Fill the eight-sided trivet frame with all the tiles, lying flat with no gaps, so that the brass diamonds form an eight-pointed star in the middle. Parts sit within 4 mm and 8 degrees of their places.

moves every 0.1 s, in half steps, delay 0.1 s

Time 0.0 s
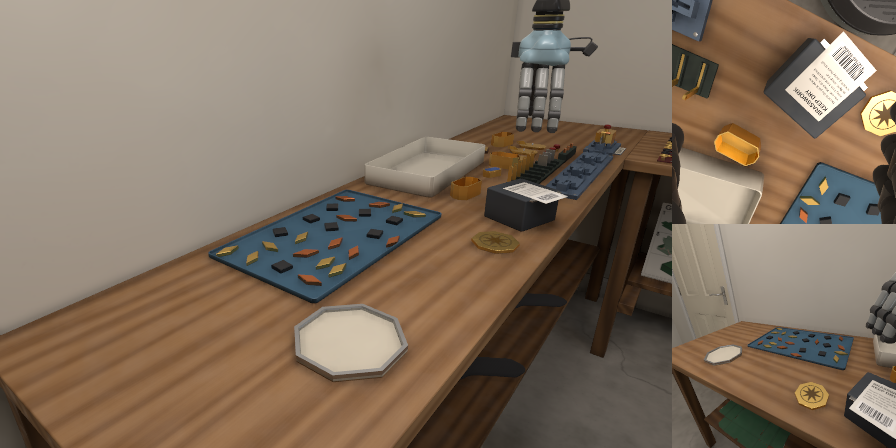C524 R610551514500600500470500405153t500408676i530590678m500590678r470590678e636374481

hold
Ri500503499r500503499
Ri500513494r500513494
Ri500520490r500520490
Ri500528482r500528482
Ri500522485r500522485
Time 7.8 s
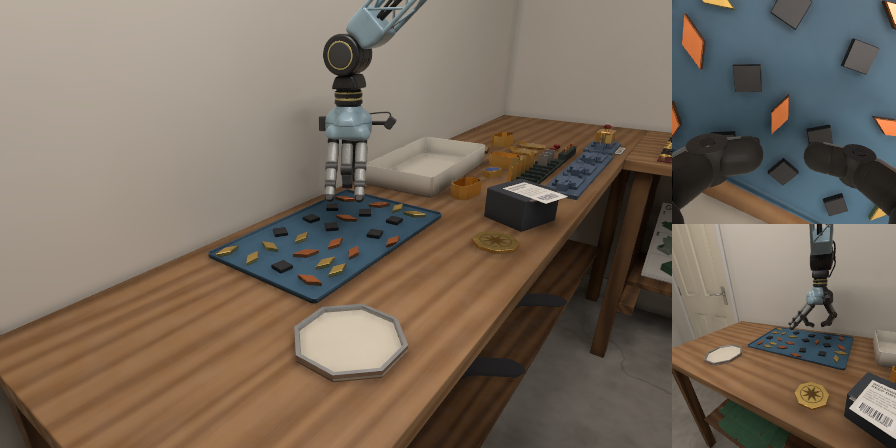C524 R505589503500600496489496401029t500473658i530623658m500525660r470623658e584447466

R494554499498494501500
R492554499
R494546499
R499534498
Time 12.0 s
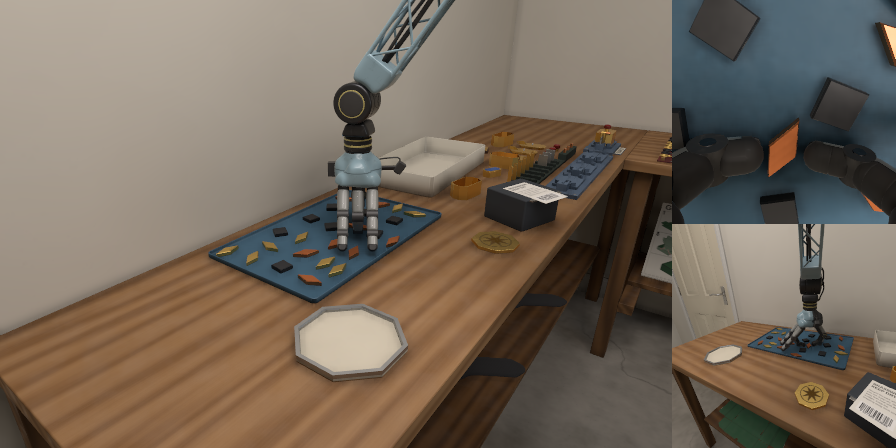C524 R510608491500600497494497400028t500473658i530623658m500525660r470623658e580451465

hold
hold
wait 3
R502494499m500499500
R502492499t500504500m500495500
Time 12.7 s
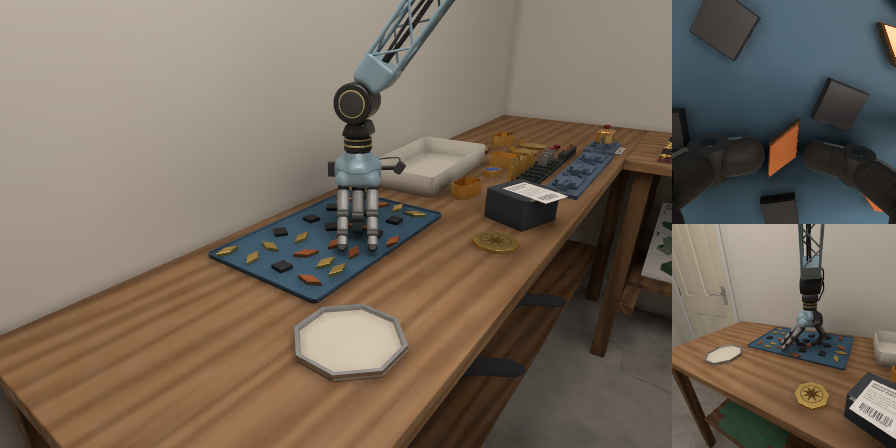C524 R510608491500600497494497400028t500474658i530623658m500524660r470623658e580451465

R500492500t500505500
R500496500500500503500m500495500
Rt500504500m500495500
R502500499t500503500m500495500
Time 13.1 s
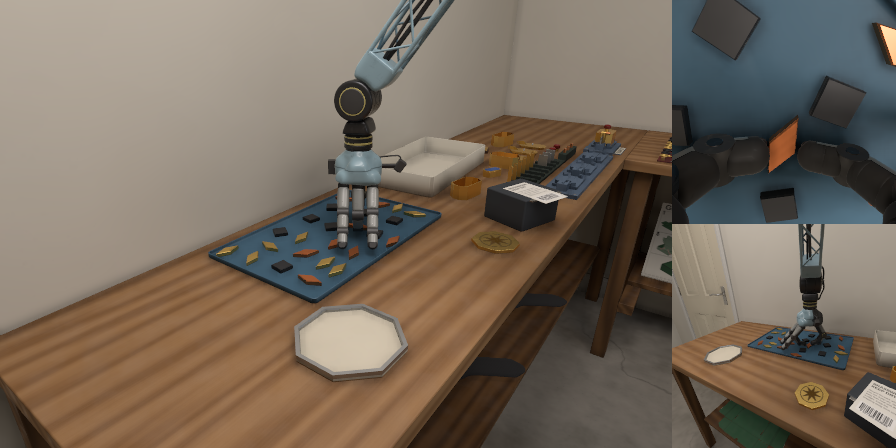C524 R510606491499600496494496400018t500478658i530623658m500519660r470623658e581450465

Rt500503500m500495500
Rt500504500m500495500
Rt500500499m500499499
Rt500500498i500499501m500497498r500499501
Ri500497502r500497502
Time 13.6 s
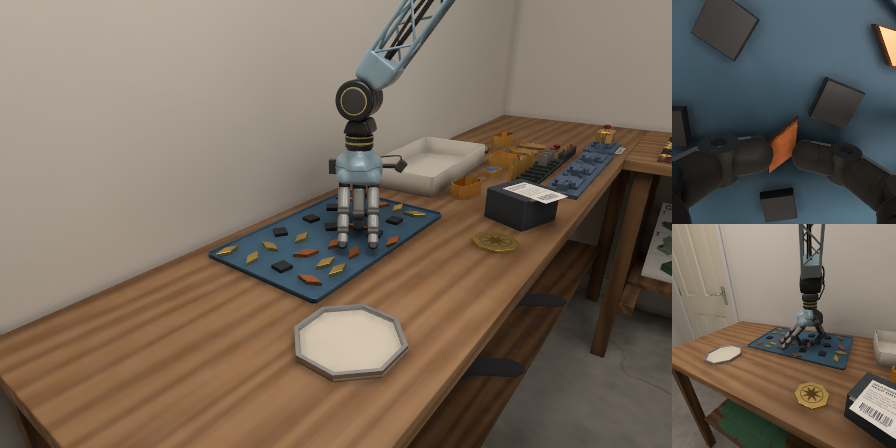C524 R510607490499600496494496400013t500479658i530623658m500516660r470623658e581450465

Rt500502499i500496503m500496499r500496503
Ri500497503r500497503
Ri500494504m500497499r500494504
hold
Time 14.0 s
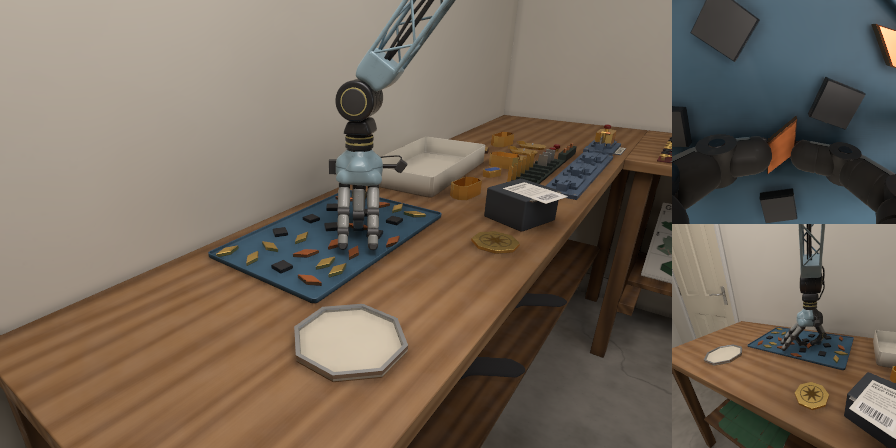C524 R510607490499600496494496400013t500479658i530620661m500515660r470620661e581450465

R500494500
R500482500i500498502r500498502
R499468486
R497456462
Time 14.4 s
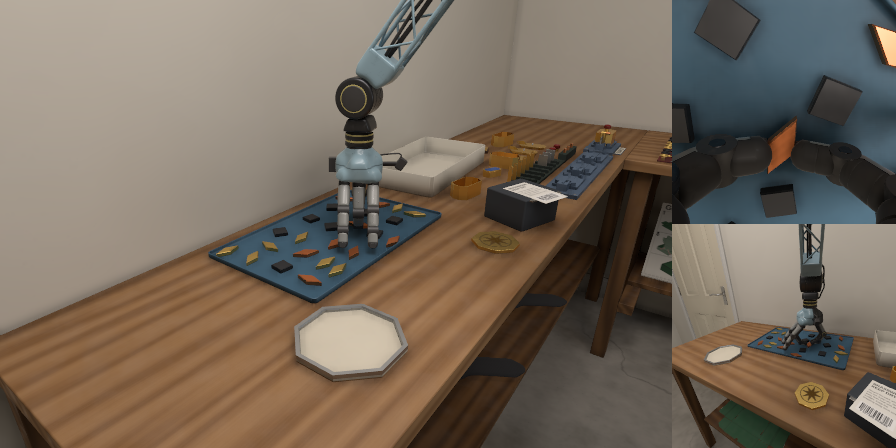C524 R511604490499600496494496400013t500479658i530614665m500515661r470614665e582448464

R497454438500498500500
R497458422500494500500
R497472405499494498500
R496486384499494498500
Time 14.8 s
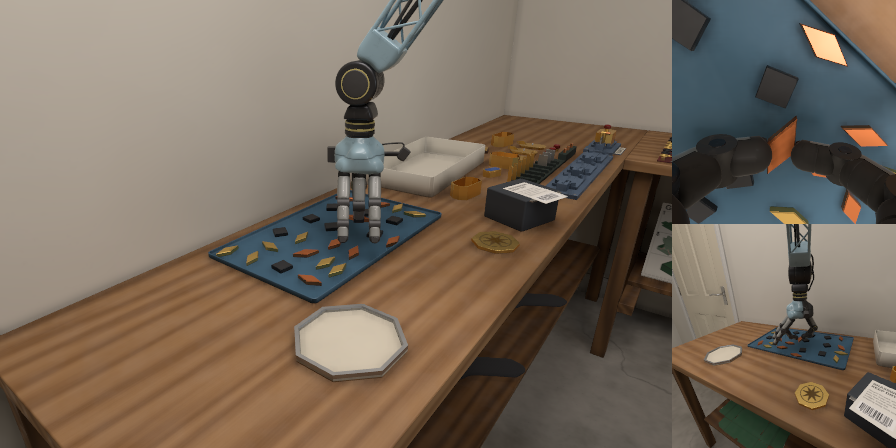C524 R510595475499600497496496400013t500479658i530613666m500515661r470613666e582438456

R494496368499492498500
R494498360500492500500
R495500362500492500500
R494500360500492500500
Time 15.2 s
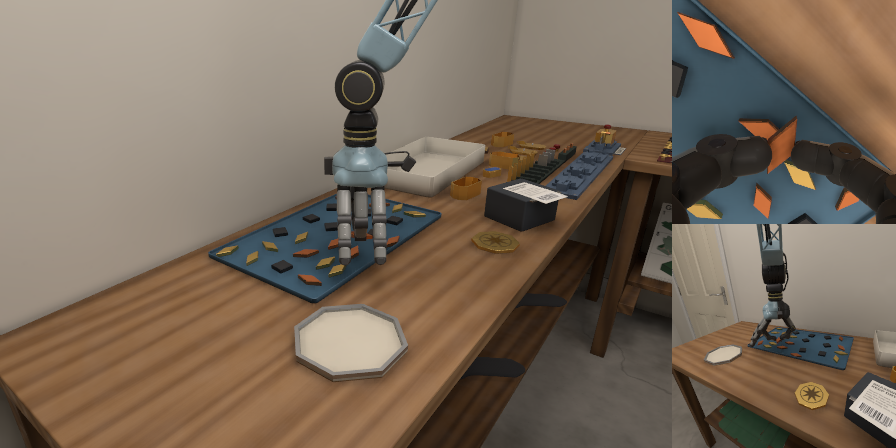C524 R509595448499600497502497400013t500479658i530613666m500515661r470613666e576432442

R495500362499492498500
R495498362497492500500
R496502374498492501500
R496506394498494501500
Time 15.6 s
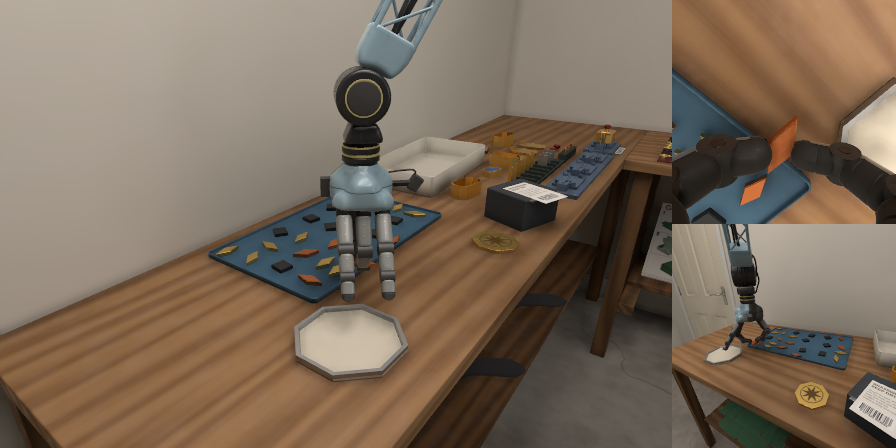C524 R507595421499600496507496400013t500479658i530613666m500515661r470613666e571429427

R497510418500496500500
R497508442499496498500
R498506464
R498502484
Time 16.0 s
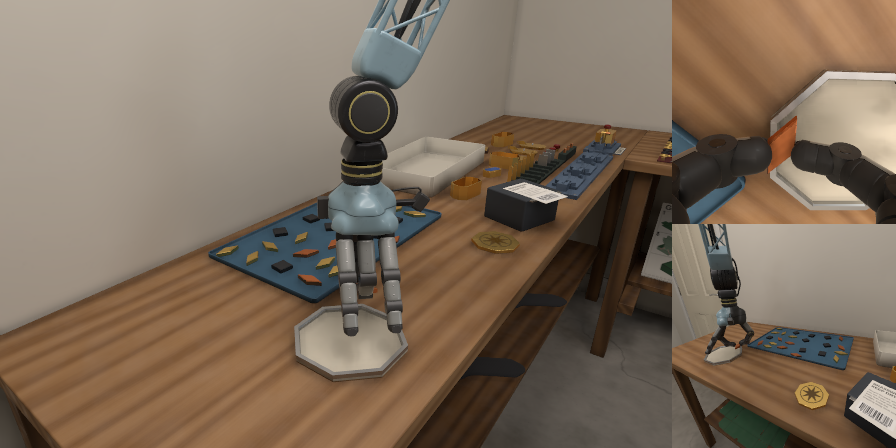C524 R507597407500600496510496401013t500479658i530613666m500515661r470613666e567429420

R500500497
hold
hold
R500510500
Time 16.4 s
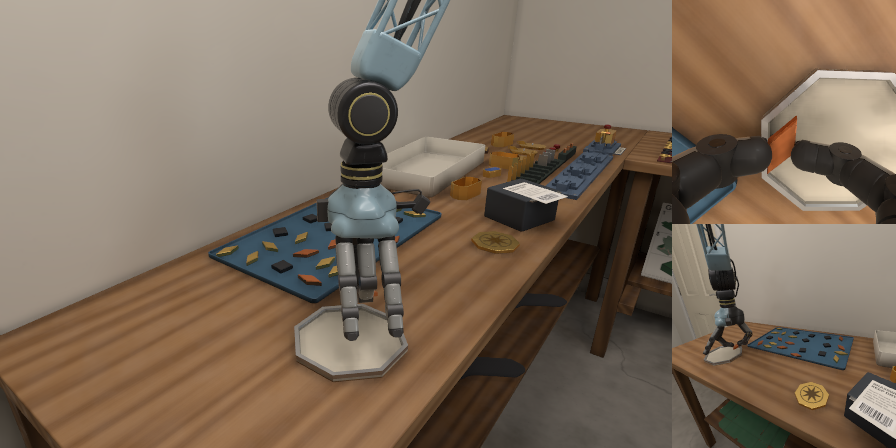C524 R507597407500600496510496401013t500479658i530613666m500515661r470613666e567430419

R499522498501498502500
R498530497
R498526497
R500518500
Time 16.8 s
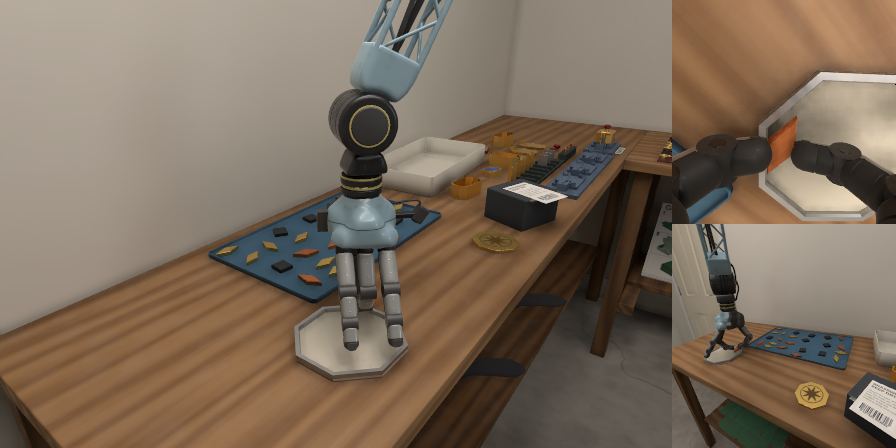C524 R506602406499600496511496401013t500479658i530613666m500515661r470613666e564433419

R500512500
R500512500
R500512500
hold
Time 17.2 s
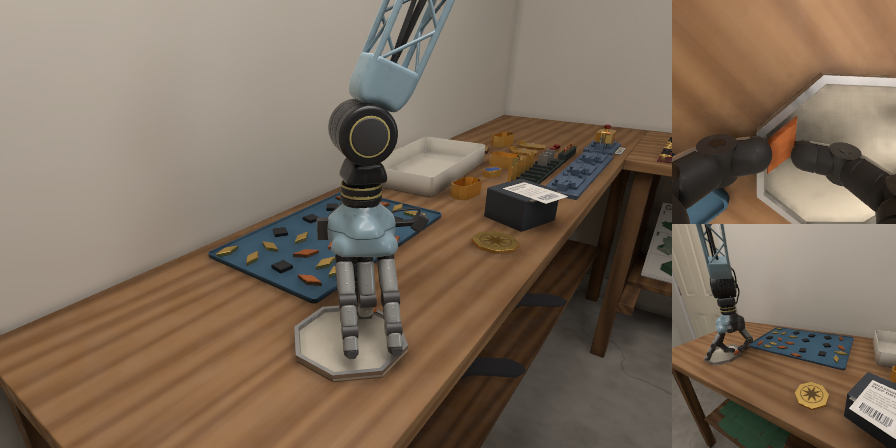C524 R506605406499600496511496401013t500479658i530613666m500515661r470613666e563435419

R501502502
R501500502
hold
hold
hold
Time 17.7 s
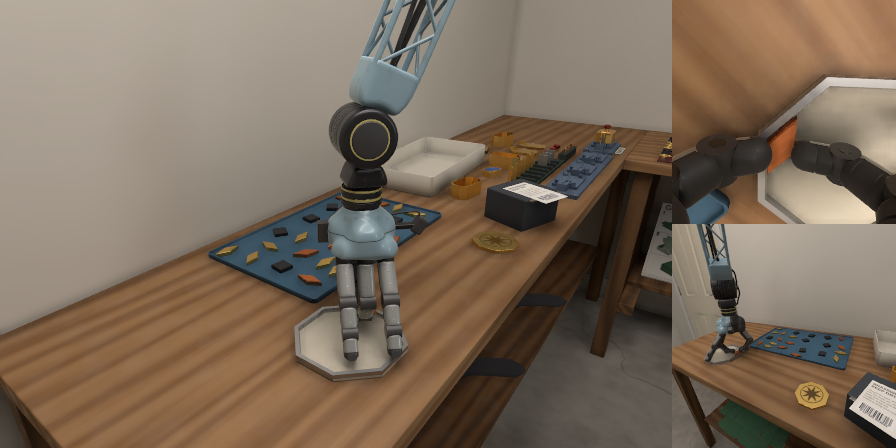C524 R506605407499600496511496401013t500479658i530613666m500515661r470613666e562435419

Rt500502499
R500498500500500497500t500501500m500499500
Rt500499500m500501500
R500496500
R501488502t500498500i500501499m500502500r500501499e504490492
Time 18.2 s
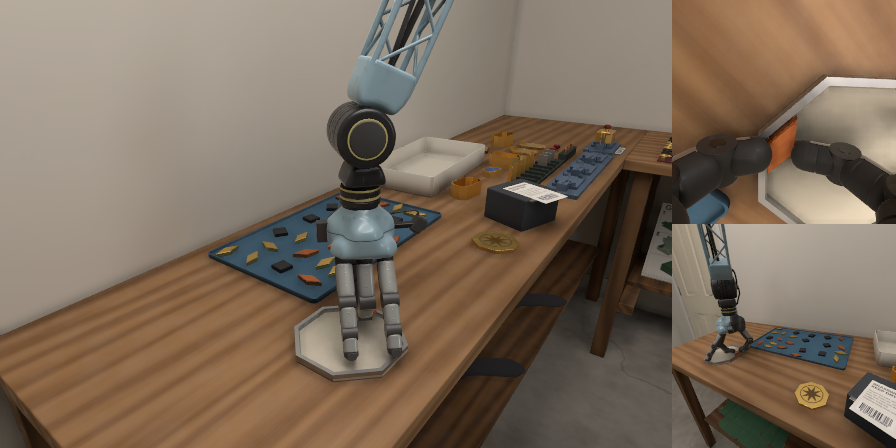C524 R506605407500600496511496401013t500479658i530613666m500515661r470613666e562435419

R502478503500502500500t500496500i500506496m500506500r500506496e510482493
R499472513500512500500t500493500i500508493m500509500r500508493
R500472527500524500500t500491499i500509493m500511499r500509493
R498472541500536500500t500494500i500506495r500506495
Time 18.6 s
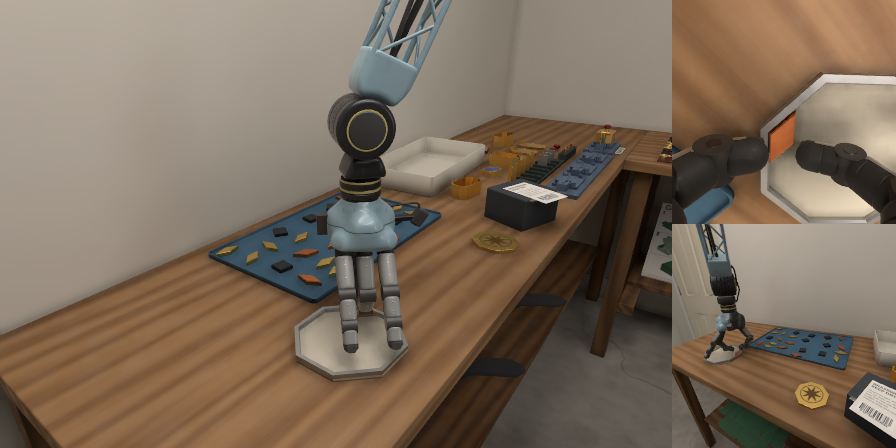C524 R506601408500600497506497400024t500474659i530619662m500522661r470619662e565431418

R500472547500542500500i500504497r500504497
R498476548500544500500t500499500i500501499r500501499
R501486549500544500500i500501499r500501499
R501494552500546500500
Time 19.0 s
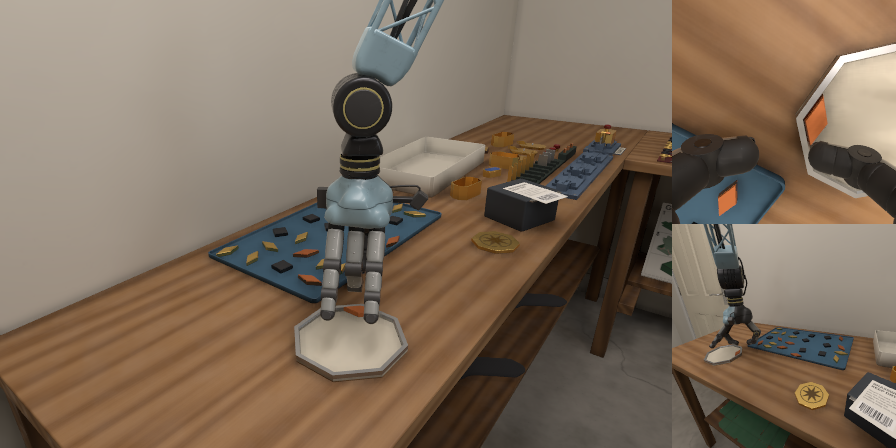C524 R506596417499600496477496403035t500470658i530624658m500528660r470624658e568428420

R500498554500548500500r500501499
R497498557500550500500
R498498558500550500500
R498498558500550500500
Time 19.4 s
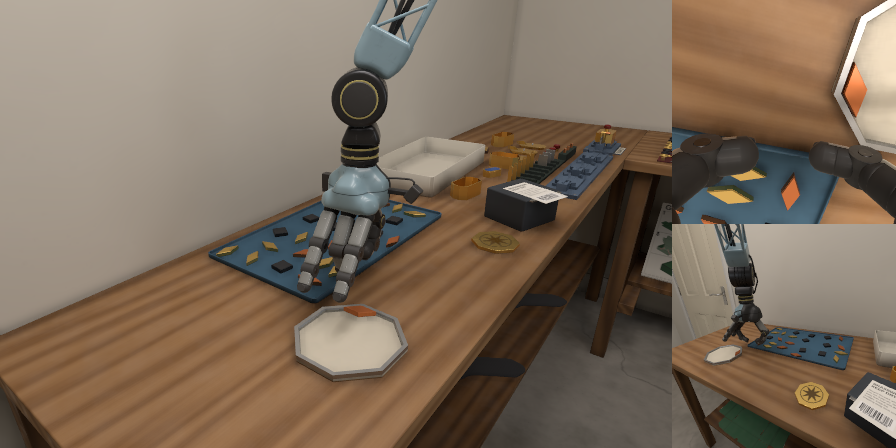C524 R506595428498600497445496416035t500470658i530624657m500528660r470625657e569428422

R500500557500552500500
R500500557500552500500
R499500556501550502500
R502502556503550500500
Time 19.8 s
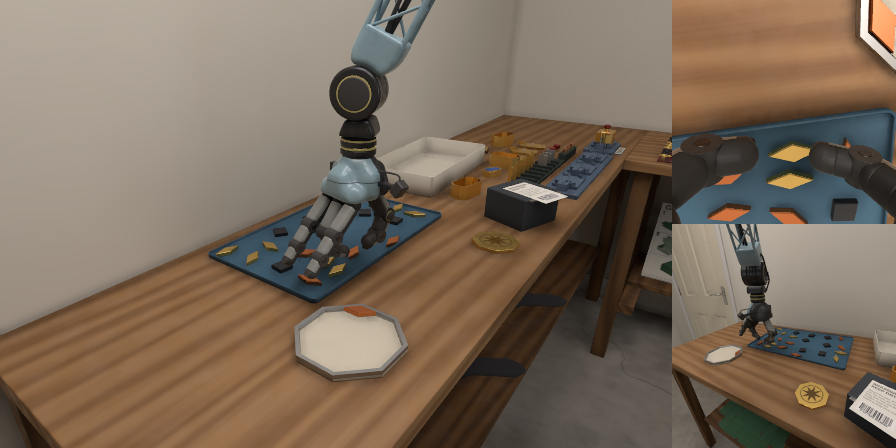C524 R506595440497600497419496441036t500470658i530624657m500528660r470625657e569429424

R502504553502548499500
R500508550500546500500
R498512551500544500500
R499518546500540500500
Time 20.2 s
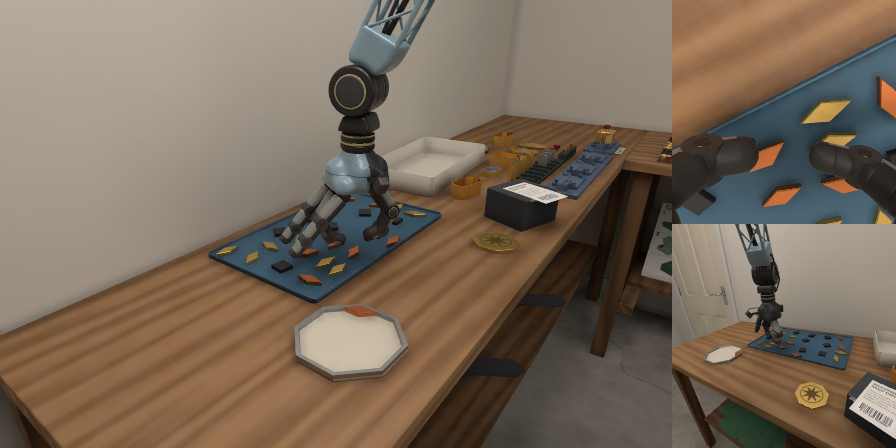C524 R506596451496600499404496472036t500470658i530624657m500528660r470625657e567432425

R498518538500534500500
R500516530501526502500
R501510522501518502500
R500506510
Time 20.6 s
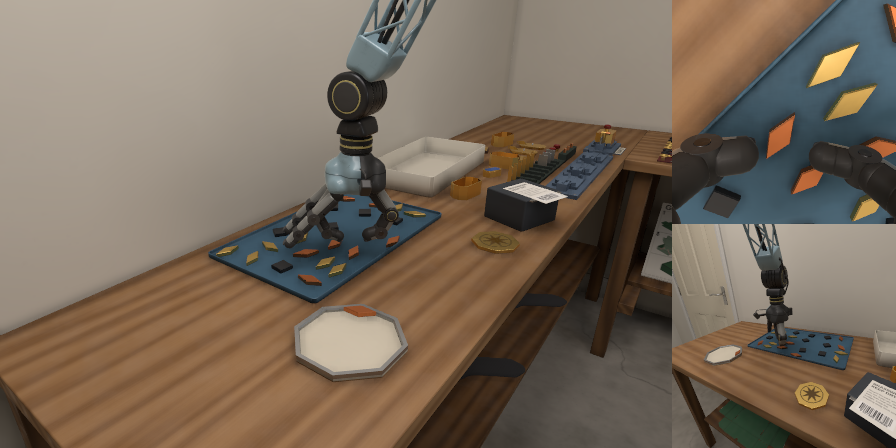C524 R506600458496600500400496494035t500470658i530624657m500528660r470625657e565435427

R500502503500504500500
hold
hold
R500508500t500502500m500499500
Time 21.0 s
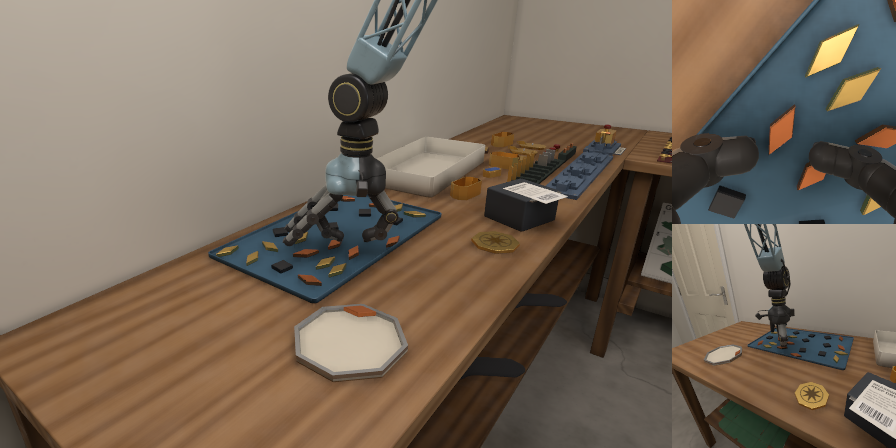C524 R506600459496600500400496497035t500470658i530624657m500528660r470625657e565435427

R500518500500502500500t500505500m500495500
R500526500
R500524500500504500500t500504500m500495500
R500520500t500503500m500495500
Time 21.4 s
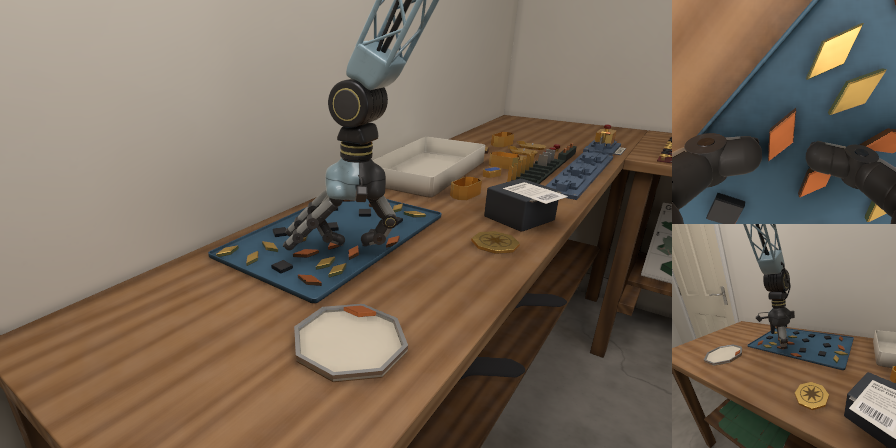C524 R506604459496600500400496498028t500474658i530624657m500524660r470625657e563438428

R500516500m500495500
R500510500t500503500
R500506500t500504500m500495501
Rm500496501
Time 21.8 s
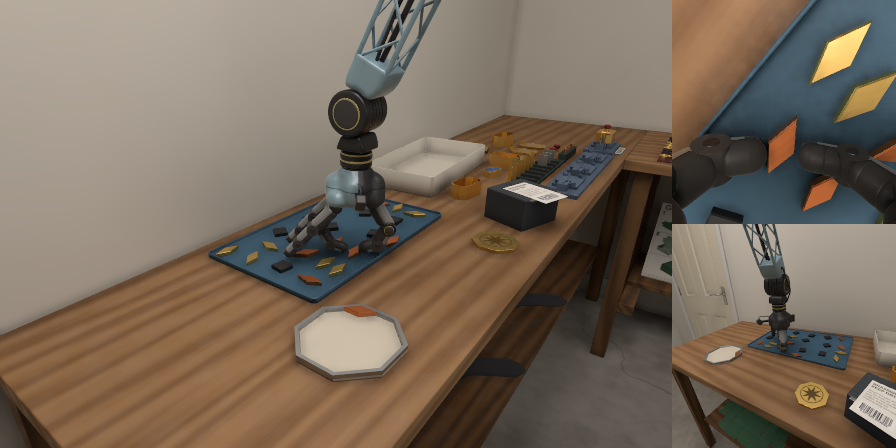C524 R506607459496600500400496499020t500476658i530624657m500519660r470625657e562440428

Rt500504499m500495500
Rt500504500m500494500
Rt500504500m500494500
Rt500500499i500499501m500497498r500499501
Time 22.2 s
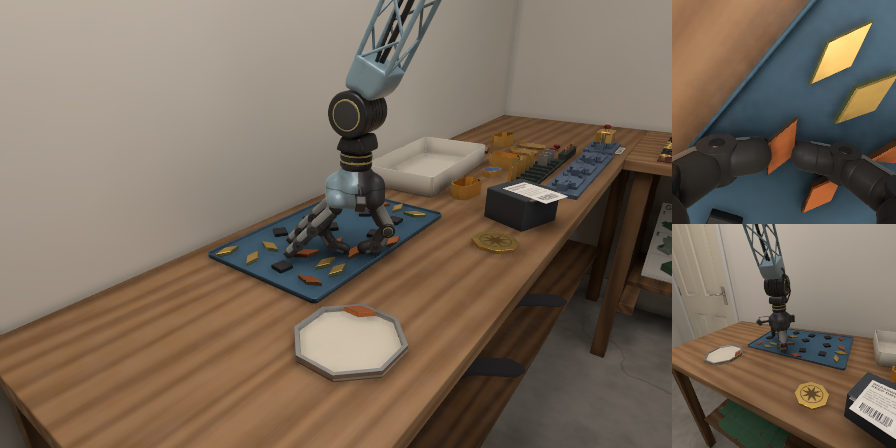C524 R506607459496600500400496499013t500479659i530624657m500515661r470625657e562440428

Rt500501498i500496503r500496504
Ri500495504r500494505
R500500500i500495504r500495504
Rt500501499i500493505r500497502
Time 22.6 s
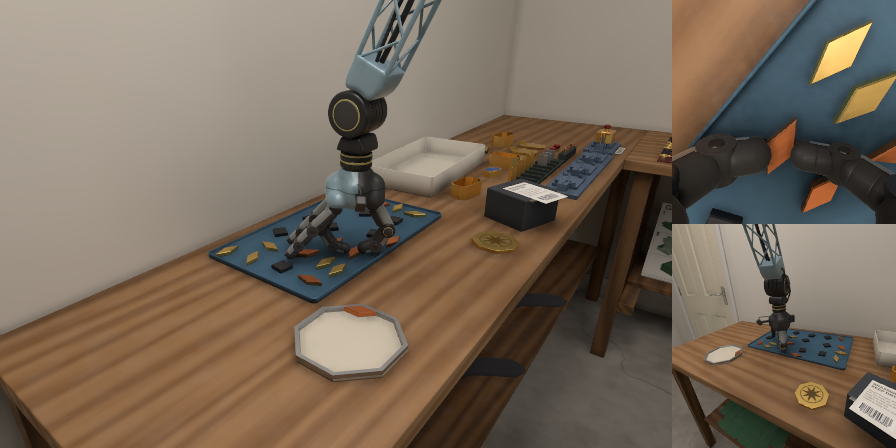C524 R506607459496600500400496499013t500479658i530620661m500515660r470619662e562440428

R500492500
R500482500
R497468490500504500500
R493458470500510500500
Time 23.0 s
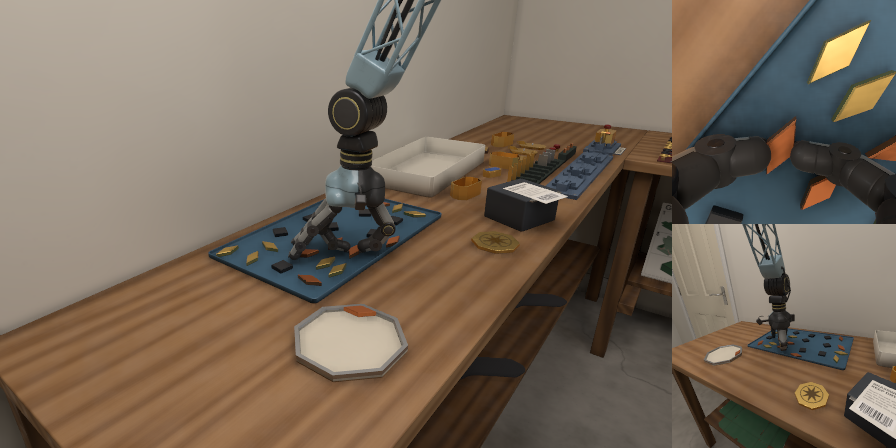C524 R506605459496600500400496499013t500478658i530614665m500515660r470613667e563438427

R488454449500518500500
R485458436502522499500i500499501m500498499r500505496
R483470423502528499500e490478416
R478484407500534500500e483488406
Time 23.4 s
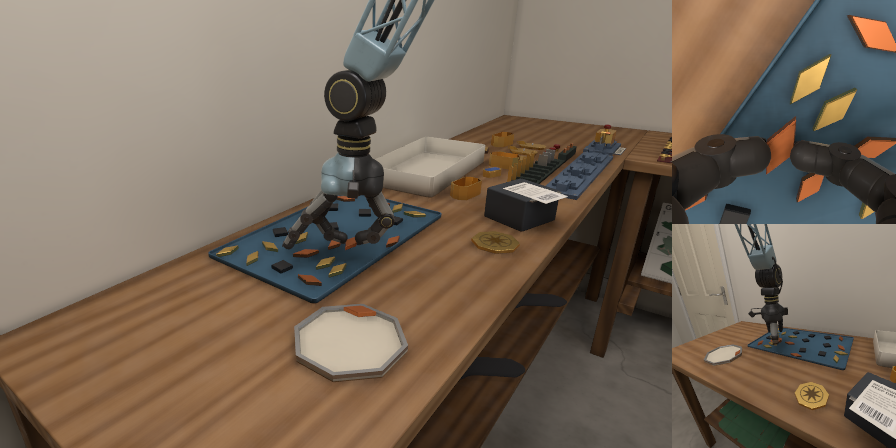C524 R503596449496600501401496512013t500478658i530614665m500515660r470613666e563432414

R475494392500540500500
R473498386500542500500
R474502387500540500500
R476506396500536500500
